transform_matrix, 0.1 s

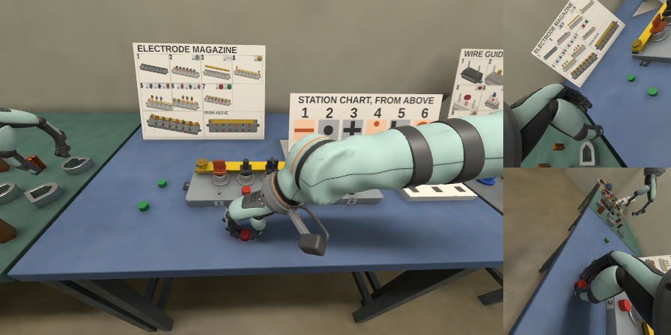R 474 -6 20, 0 0 -100, 27 96 0, 18, tips 13 24 105, 18 54 106, 3 55 105. L 563 342 137, 0 0 -100, -98 21 0, 35, tips 13 -15 105, 17 -63 106, 4 -63 105. Base. Head -3 18. Camera 293 -4 343, 76 -5 -65, -5 -100 2
right matrix: -0.963 0.268 -0.003 0.474 0.268 0.963 0.002 -0.006 0.003 0.001 -1.000 0.020; gripper: 0.018; thumb: 0.013 0.024 0.105; index: 0.018 0.054 0.106; middle: 0.003 0.055 0.105
left matrix: -0.206 -0.978 0.001 0.563 -0.978 0.206 0.000 0.342 0.000 -0.001 -1.000 0.137; gripper: 0.035; thumb: 0.013 -0.015 0.105; index: 0.017 -0.063 0.106; middle: 0.004 -0.063 0.105
base: 0.000 0.000 0.000
head: -0.052 0.314

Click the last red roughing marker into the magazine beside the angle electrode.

right matrix: -0.963 0.269 -0.003 0.474 0.269 0.963 0.001 -0.007 0.003 0.001 -1.000 0.018; gripper: 0.000; thumb: 0.013 0.028 0.105; index: 0.018 0.049 0.106; middle: 0.003 0.050 0.105
left matrix: -0.206 -0.979 0.000 0.563 -0.979 0.206 0.000 0.342 0.000 0.000 -1.000 0.137; thumb: 0.012 -0.015 0.105; middle: 0.004 -0.064 0.105
